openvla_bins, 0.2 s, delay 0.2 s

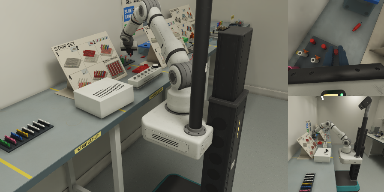R -96 -303 1892, 7 37 93, 100 -2 -6, 11. Base. Camera 1463, -2 -90 -43

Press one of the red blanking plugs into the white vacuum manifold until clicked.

136 135 89 126 112 111 1 128 128 128
